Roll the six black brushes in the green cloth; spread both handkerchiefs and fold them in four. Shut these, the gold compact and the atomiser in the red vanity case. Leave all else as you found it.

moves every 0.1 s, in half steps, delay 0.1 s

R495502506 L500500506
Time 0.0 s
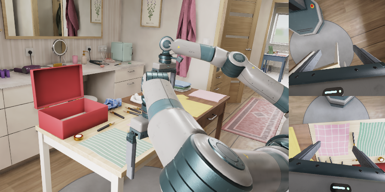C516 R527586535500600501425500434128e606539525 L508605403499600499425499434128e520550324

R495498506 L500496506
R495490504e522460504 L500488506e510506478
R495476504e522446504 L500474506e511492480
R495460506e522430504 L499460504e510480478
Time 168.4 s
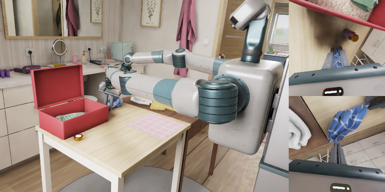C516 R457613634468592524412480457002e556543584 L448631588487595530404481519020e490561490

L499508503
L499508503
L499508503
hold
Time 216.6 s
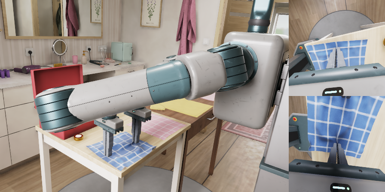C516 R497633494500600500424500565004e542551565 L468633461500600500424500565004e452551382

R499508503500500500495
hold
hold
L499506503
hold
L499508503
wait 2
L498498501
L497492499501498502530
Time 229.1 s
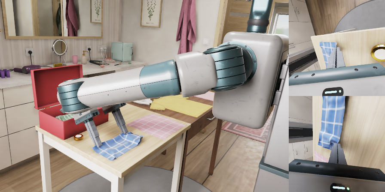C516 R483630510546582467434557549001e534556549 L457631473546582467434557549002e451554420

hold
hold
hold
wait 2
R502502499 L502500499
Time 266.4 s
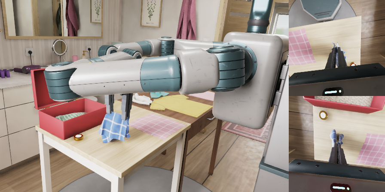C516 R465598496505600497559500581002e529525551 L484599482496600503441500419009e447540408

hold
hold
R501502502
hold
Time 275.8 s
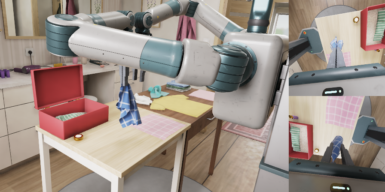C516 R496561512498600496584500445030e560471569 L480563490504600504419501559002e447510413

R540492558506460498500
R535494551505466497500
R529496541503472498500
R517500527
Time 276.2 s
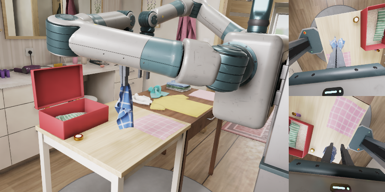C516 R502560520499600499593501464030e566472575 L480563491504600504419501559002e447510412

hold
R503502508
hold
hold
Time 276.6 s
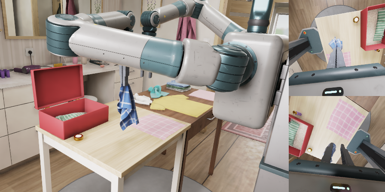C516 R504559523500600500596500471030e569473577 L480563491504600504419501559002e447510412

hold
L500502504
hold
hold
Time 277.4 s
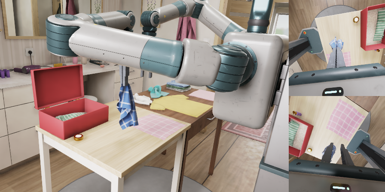C516 R505559523500600500596500471030e569473577 L480563491504600504419501559002e447510413

R510518515500514500500 L515508524497502502500
R513524520500520500500 L521510532495502503500
R513528520500522500500 L523510535493502504500
R511532521499524498500 L523512535494500506500
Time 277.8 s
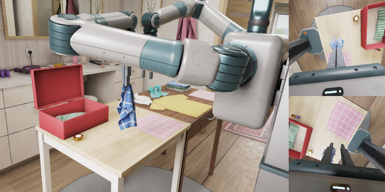C516 R506561525500600500594500465030e570473578 L482564493503600503420501559002e448510417

R508540516499526498500 L514522522496500505500
R505548511500528500500 L504530507
R499552503500526500500 L492538491
R495552496500522500500 L483540480
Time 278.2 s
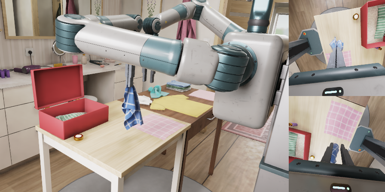C516 R507567527500600500588500452030e570475580 L485566497500600500420500560002e449510424

R492550491500516500500e471504481 L478540474
R491548489500512500500e467494471 L479540471
R489548486500508500500e463484462 L475540469
R486546483e462480456 L476542466
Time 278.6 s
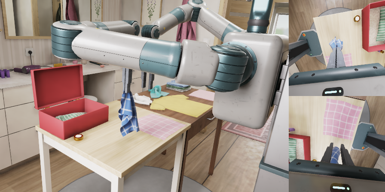C516 R506575526500600500582500443030e566476578 L482573493500600500420500560002e447514419

R484546479e459480450 L472540463
R483546480e458480446 L471540462
R481546479e458482446 L471540462
R481546479e457486444 L470542465
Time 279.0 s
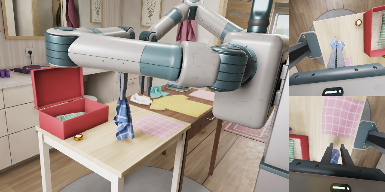C516 R504582522501600500581500441030e560474571 L478579487500600500420500560002e446518411

R483546478e455490445 L470542465
R483546480e458492446 L472542463
R481544479e458496446 L471540462498500501500
R481546479e458500446 L471540462
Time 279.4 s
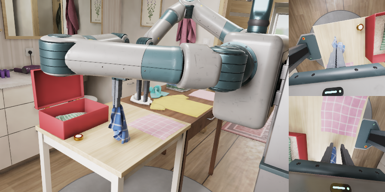C516 R501589518501600500581500441030e553473563 L473585480500600500420500560002e446522402

R483546478e458502446 L469540463
R483546478e458504446 L470542465
R481546479e458508446 L470540465
R479548475e458512446 L471538462
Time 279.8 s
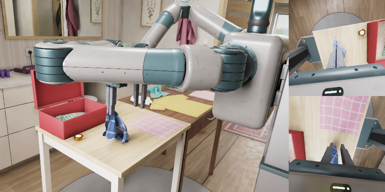C516 R498597514501600500581500441030e547474556 L468592474500600500420500560002e446526395

R478550474e457516444 L471536462
R479552471e456520443 L471534462
R476554470e458522442 L472532463
R476554470e459526443 L472530463
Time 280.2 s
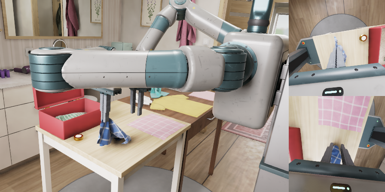C516 R495604510501600500581500441030e540477548 L463597467500600500420500560002e447528387

R481548474e466524451 L474526471
R484536479e475518461 L480520477
R491522489e483512473 L490514488
Re492504484
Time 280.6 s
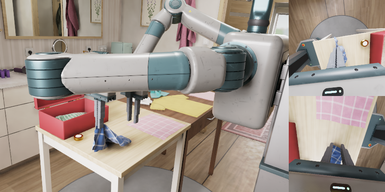C516 R491612505501600500581500441030e534481541 L459602461500600500420500560002e449530380

R498506501 L498504501
hold
hold
hold
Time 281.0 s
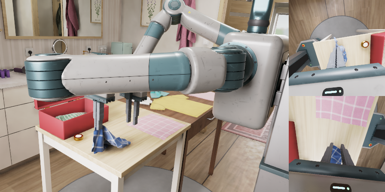C516 R491613504500600500581500441030e533482540 L458602460500600500420500560002e449530379

hold
hold
hold
hold
R495512496500496500500
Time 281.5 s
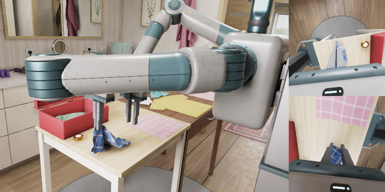C516 R491613504500600500581500441030e533482540 L458602460500600500420500560002e449530379

R488520489500490500500
R481534479500482500500
R474542471498476501500
R471550466498472501500
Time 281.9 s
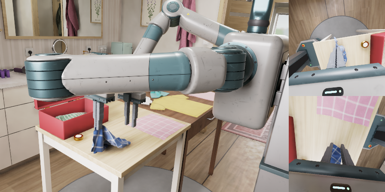C516 R488616502500600500584500446030e532485539 L458602460500600500420500560002e449530379

R472552463498472501500e471562481
R475550469500476500500e476566492
R479544475501480502500e482568505
R486538485e487556506
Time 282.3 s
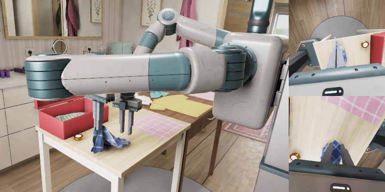C516 R484624496501600500592499460030e527495537 L458602460500600500420500560002e449530379

R490534492e491546504
R492532495e493540504
R495530496498500501500e494534502
R496526498e495532503
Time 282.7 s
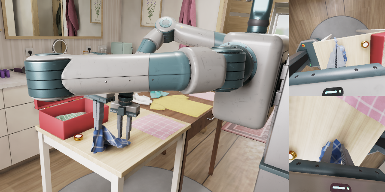C516 R482629494500600500593500463030e526504539 L458602460500600500420500560002e449530379

R498520501e497524502
R499514503e497516499
Re497508495
hold
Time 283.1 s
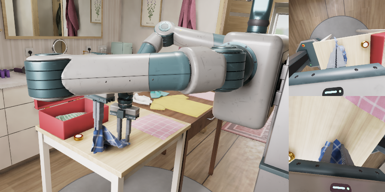C516 R482632493500600500593500463030e526509541 L458602460500600500420500560002e449530379

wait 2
R501506502
R501508502
R501512502
R499512503
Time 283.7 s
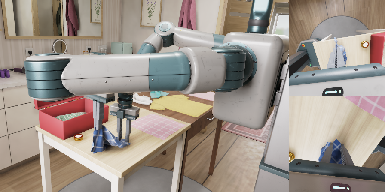C516 R482632493500600500593500463030e526509541 L458602460500600500420500560002e449530379

R501514502
R501512502500500500495
R501510502
hold
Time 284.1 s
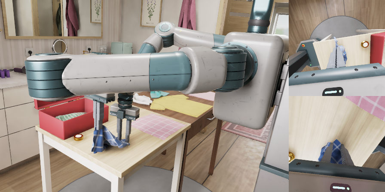C516 R482632493499600500593500463025e526509541 L458602460500600500420500560002e449530379

R499510503
R499510503500500500496
hold
R499510503500500500495
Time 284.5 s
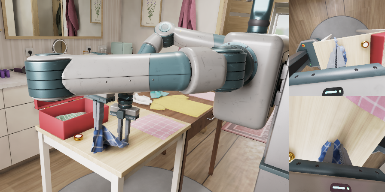C516 R482632493499600500593500463022e526509541 L458602460500600500420500560002e449530379

hold
R501508502502500499495
hold
R502510503500500500493
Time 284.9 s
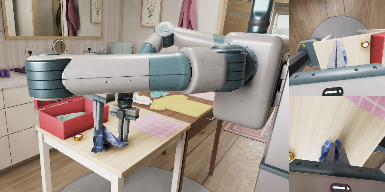C516 R482632493499600500593500463013e526509541 L458602460500600500420500560002e449530379

R500510504500500500494
R500510504500500500495
hold
hold
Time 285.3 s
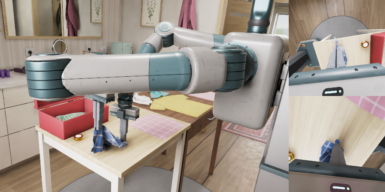C516 R482632493499600500593501463000e526509541 L458602460500600500420500560002e449530379

hold
hold
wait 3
R501498502
R502494503e502504506
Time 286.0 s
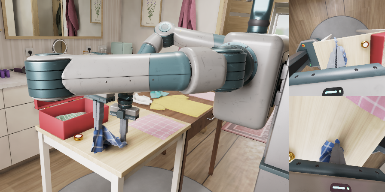C516 R482632493499600500593501463000e526509541 L458602460500600500420500560002e449530379

R502488503501500497500e504504509
R503484505e505506516
R502480506e503494505
R500480504e502488499
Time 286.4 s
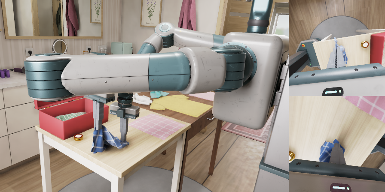C516 R482631493500600500593500463000e526510543 L458602460500600500420500560002e449530379

R499488503
hold
hold
hold
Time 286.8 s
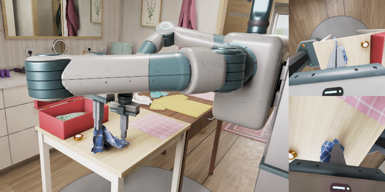C516 R482628494500600500593500463000e527509544 L458602460500600500420500560002e449531379

R499502503500500500540
R499502503500500500540
R499502503500500500540
R501504502500500500512
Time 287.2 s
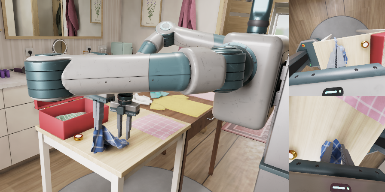C516 R482628494501600500593500463040e527509544 L458602460500600500420500560002e449530379

hold
hold
hold
R498508501
R498514497
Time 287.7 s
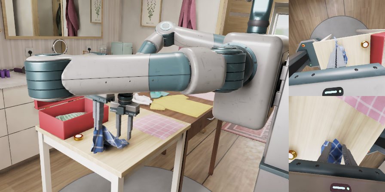C516 R482628494501600500593500463042e527509544 L458602460500600500420500560002e449531379

R497520495
R496522493498498501500
R497522495
R497520495
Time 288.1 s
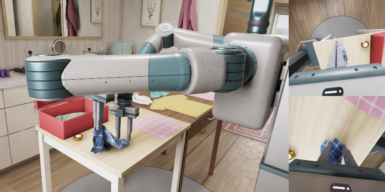C516 R482630492500600500593500464042e526511543 L458602460500600500420500560002e449531379

hold
hold
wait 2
R501506502
R501508502
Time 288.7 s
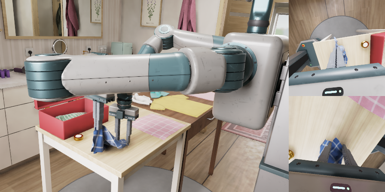C516 R481632492500600500593500464042e526512542 L458602460500600500420500560002e449531379

R501510502
R499510503
R499512503
hold
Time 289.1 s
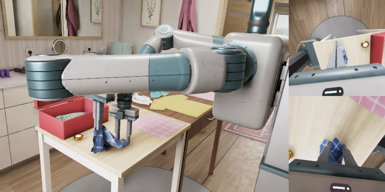C516 R482632492500600500593500464042e526513542 L458602460500600500420500560002e449530379

R499510503500500500494
hold
R501508502
hold
R501508502500500500495
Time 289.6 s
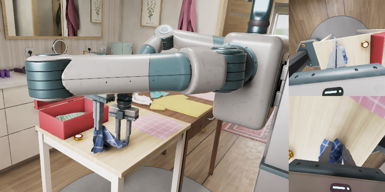C516 R481632492500600500593500464037e526513542 L458602460500600500420500560002e449531379

hold
hold
hold
R500510504499500498495
hold
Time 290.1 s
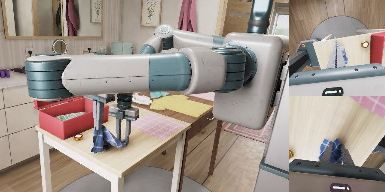C516 R481632491500600500593500464032e526513542 L458602460500600500420500560002e449531379

R500508504
hold
R501508502500500500495
hold
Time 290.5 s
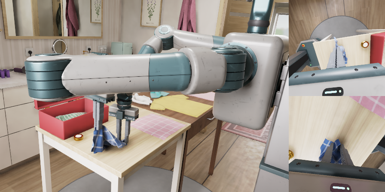C516 R481632491500600499593500464027e526513543 L458602460500600500420500560002e449531379

R501510502
hold
R502508503500500500494
hold
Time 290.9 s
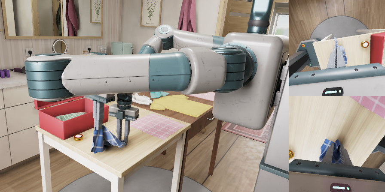C516 R481632491500600500593500464023e526513542 L458602460500600500420500560002e449531379

hold
hold
R502510503501500497495
hold
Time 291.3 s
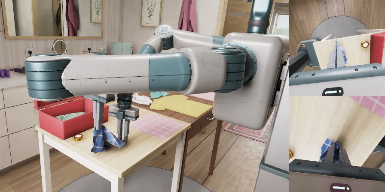C516 R481632491499600500593500464013e526513542 L458602460500600500420500560002e449531379

hold
R502508503500500500500
R502508503500500500493
R502510503500500500493
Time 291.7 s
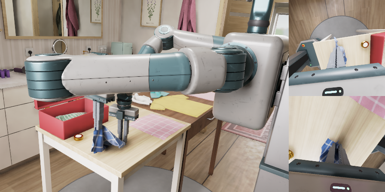C516 R482632491500600500593500464004e526513542 L458602460500600500420500560002e449531379

hold
R499508503
hold
R499510503
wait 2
R500508504
hold
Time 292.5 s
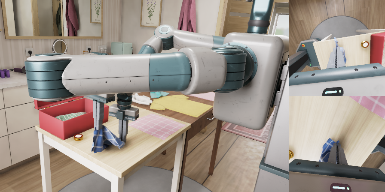C516 R482632491500600500593500464004e526513542 L458602460500600500420500560002e449531379

hold
hold
R499510503
hold
hold
R500508504
hold
hold
hold
R499510503
hold
hold
R500508504
hold
hold
hold
R499510503
hold
hold
R500508504
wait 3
R499510503
hold
hold
R500508504
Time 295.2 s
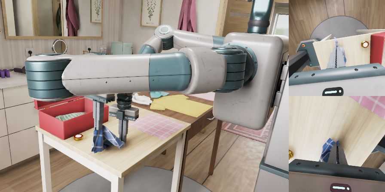C516 R482632491500600500593500464004e526513542 L458602460500600500420500560002e449531379

hold
hold
hold
hold
R499510503
hold
hold
R500508504
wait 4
R499510503
hold
hold
R500508504
hold
hold
R502502503 L499502503
R503496505 L499500503
R505484508500498500500 L501498502
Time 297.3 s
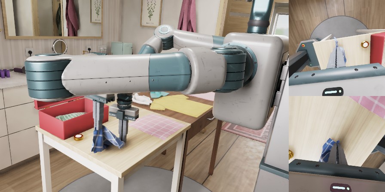C516 R482632491500600500593500464003e526513542 L458602460500600500420500560002e449531379

R508474509500496500495 L501496502
R511466510 L506494501502500499500
R511464510500494500500 L506492501
R513462509500492500500 L508490497501500497500
